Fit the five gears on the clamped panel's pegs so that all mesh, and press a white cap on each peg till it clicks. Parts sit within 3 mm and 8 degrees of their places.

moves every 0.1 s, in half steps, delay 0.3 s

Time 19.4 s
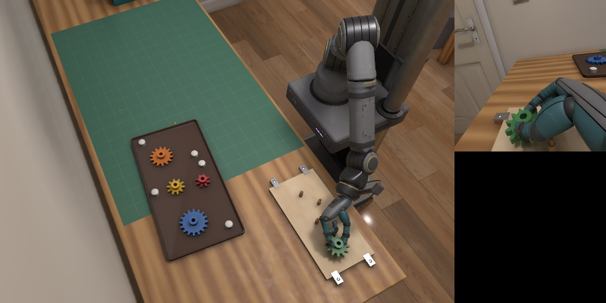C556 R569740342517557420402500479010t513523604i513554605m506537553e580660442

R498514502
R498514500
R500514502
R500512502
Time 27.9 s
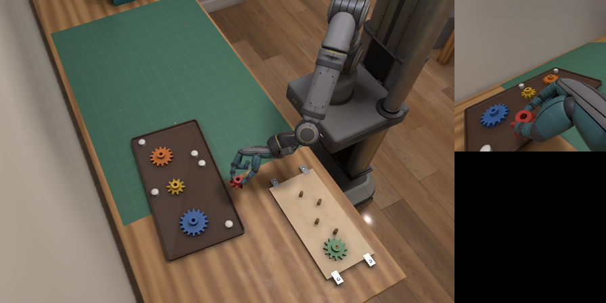C556 R510727381456558431416500554011t513523604i513554606m505538552e575653456

R621500444500482500500
R621500444500480500500
R619498444500480500500
R619502446500482500500
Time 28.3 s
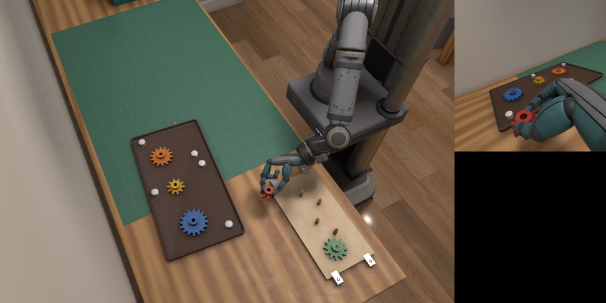C556 R530726372463558427411500545011t513523604i513554606m505538552e580652456

R619508446500482498500
R617520446500486498500
R609534448500488500500
R593544456500492500500e525536444
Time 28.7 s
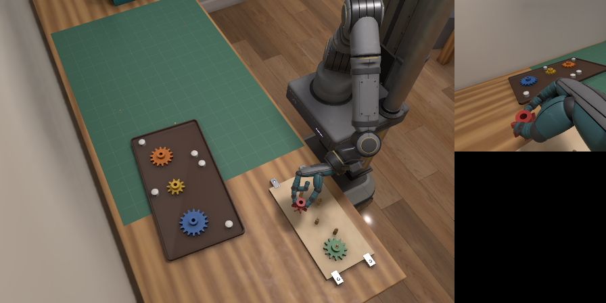C556 R547726364470558424407499537011t513523604i513554606m505538552e583653453

R573544467
R548534479
hold
R508508498
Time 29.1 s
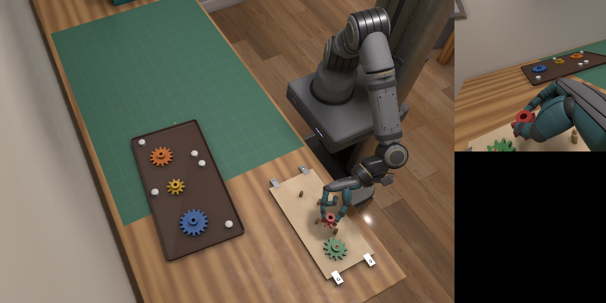C556 R567732355475558423405500530011t513523604i513554606m505538552e586657445

hold
hold
hold
hold
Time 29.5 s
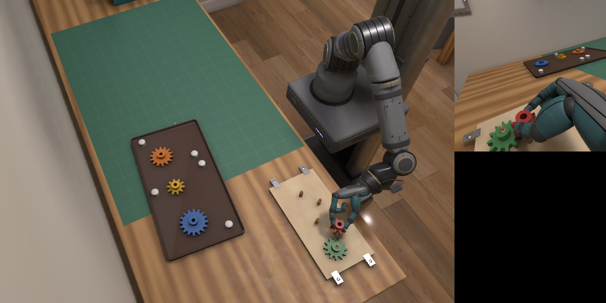C556 R571735353476558422404500529011t513523604i513554606m505538552e588661440

R496504500
R496508500
R496512500
R498514500
R498514500
R498514500
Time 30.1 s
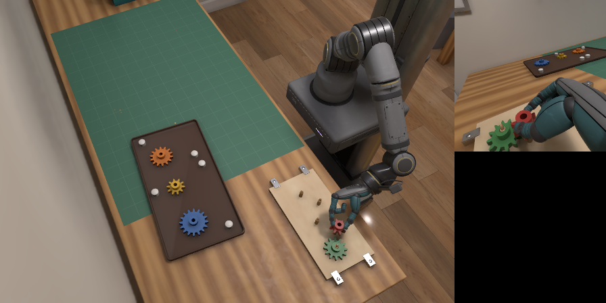C556 R571736353476558422404500529011t513523604i513554606m505538552e588661440

R498514502
R498514502
R498516502
R498516502
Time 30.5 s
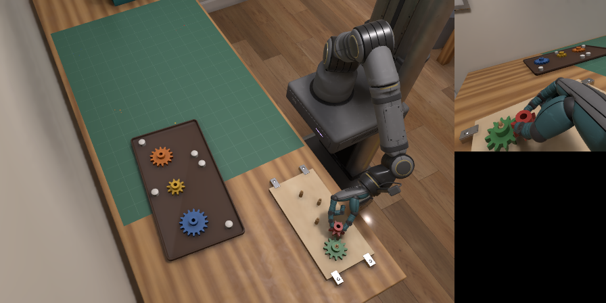C556 R571739353476558422404500529011t513523604i513554606m505538552e588662439

R500514500
R500514500
R498514500
R498514502
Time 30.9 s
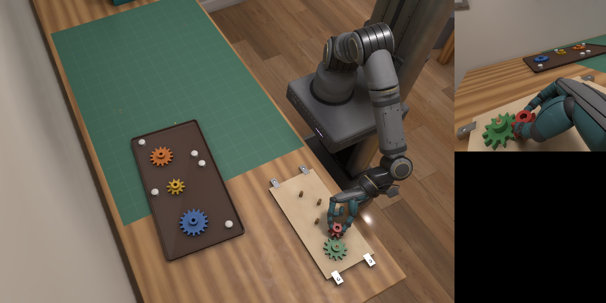C556 R571741353476558422404500529011t513523604i513554606m505538552e588663437

R498514502
R498512502
hold
hold
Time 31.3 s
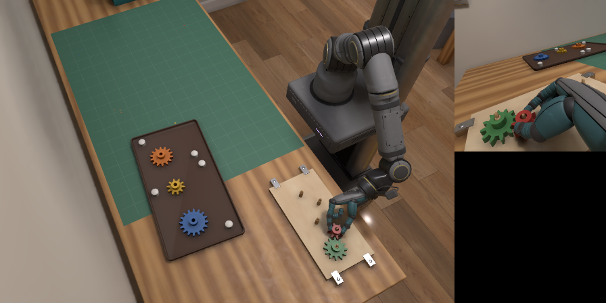C556 R571744353476558422404500529011t513523604i513554606m505538552e588664436

hold
Rt500507498i501492498
Rt500502500i500498500
Rt500499500i500501500
Rt500499500i500501500
Rt500498500i500502500
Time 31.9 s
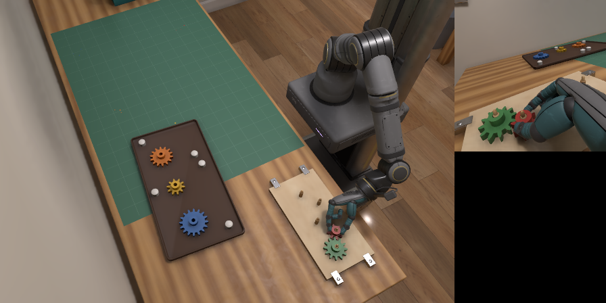C556 R571745353476558422404500529011t513522604i513554606m505538552e588665435

Rt500498500i500502500
Rt500496500i500506500m500500502
Rt500498500i500504500m500499506
Rm500498506
Rm500499506
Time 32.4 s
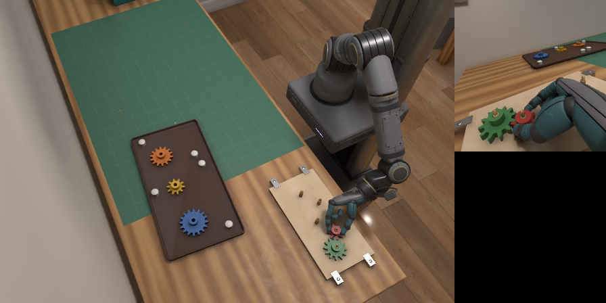C556 R571745353476558422404500529015t513520605i513556606m505538552e588665435

R498494500t500499500i500502499m500500502
R494474502t500498500m500500502
R482452504m500500502
R454430509500502500500m500500503
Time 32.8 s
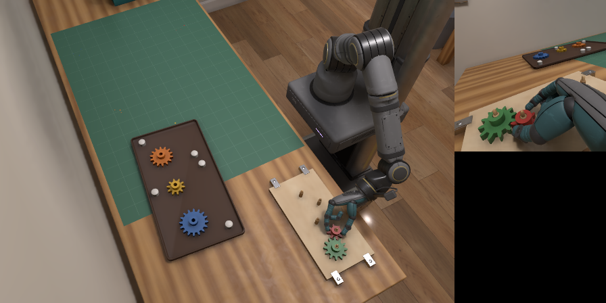C556 R571745353476558422404500529018t513518605i513560606m505536559e588665435

R424426513500504500500
R394442520500510500500
R374466524500516500500
R365486529500520500500
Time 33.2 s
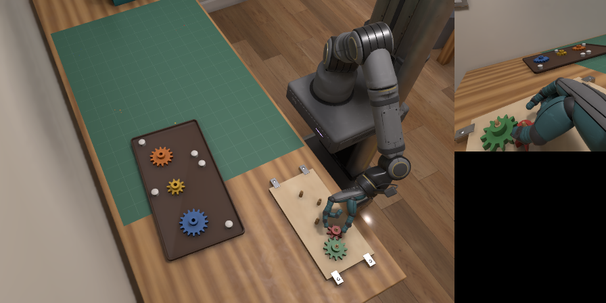C556 R569739353476558422404500530021t513516605i513562605m505536561e587662439

R361496529498522500500
R359498529498522500500
R359500529498522500500
R359498529500522502500
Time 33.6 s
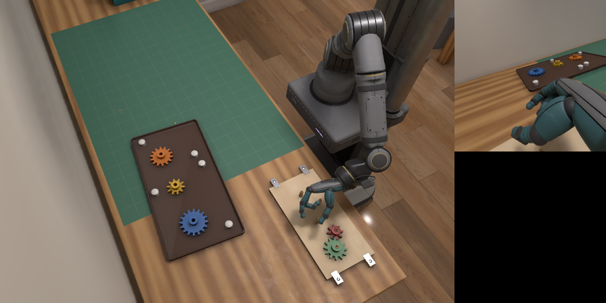C556 R554732356472558424406500535021t513516605i513562605m505536562e583658444

R361498529500522502500
R361500529500522500500
R361502529498522500500
R360508527498522500500
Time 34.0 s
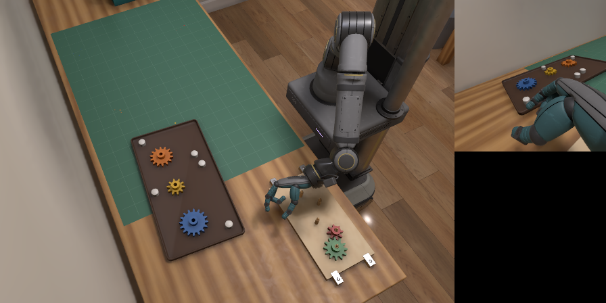C556 R531732360463558427411500546021t513516605i513562605m505536562e577659444

R360516523498520502500
R366532515500514500500
R376542508500510500500
R400544502
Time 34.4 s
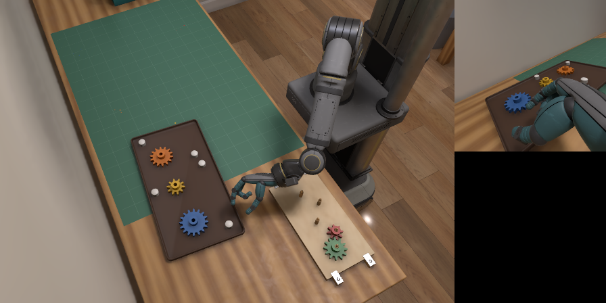C556 R509732364454557432417500556021t513516605i513562605m505536562e570662443

R428538501
R458524501
R480512500
hold
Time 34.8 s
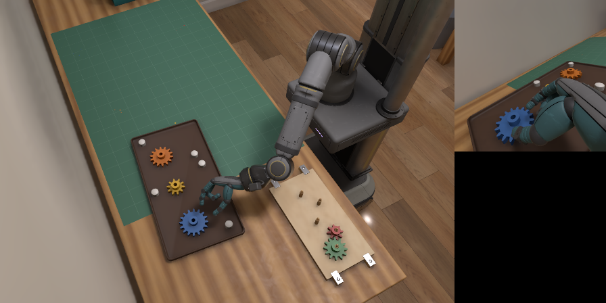C556 R486738366448557436422500563021t513516605i513562605m505536562e562670439

hold
hold
hold
hold
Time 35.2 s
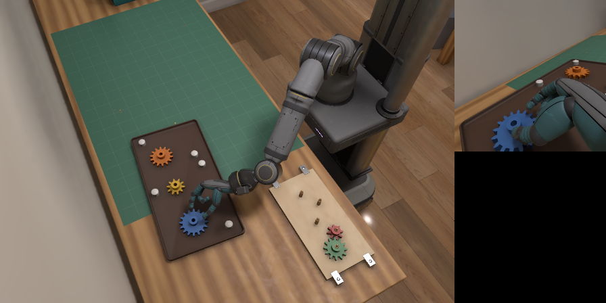C556 R480741366448557436422500563021t513516605i513562605m505536562e559674437

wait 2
R494506492
R486514482498500502500
R482522476
R482526478
R488522486
hold
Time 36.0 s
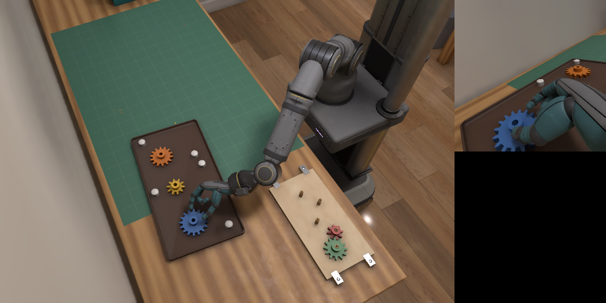C556 R480742365448557436422500563021t513516605i513562605m505536562e559675436

R496506498
hold
hold
R500500502t500503500i500498500
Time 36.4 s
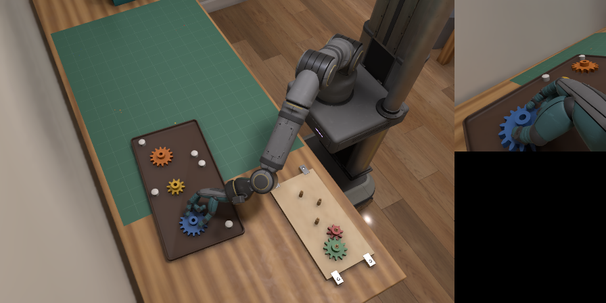C556 R478746362448556436422500563021t513516605i513562605m505536562e557680434

Rt500506500i500496500
hold
Rt500505500i500496500
Rt500504500i500496500
